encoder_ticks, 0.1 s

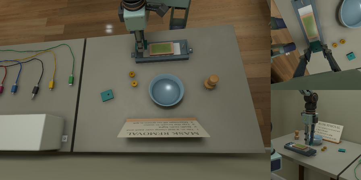R joints 4 6 8 131 -1 44 -101, 364 17 93, 0 0 -100, 97 25 0, 39. Torso joints 271. Base. Camera 706 162 594, -27 -21 -94, -27 95 -14
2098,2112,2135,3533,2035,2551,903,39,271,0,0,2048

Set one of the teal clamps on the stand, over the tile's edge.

2099,2123,2136,3541,2035,2535,892,31,271,0,0,2048
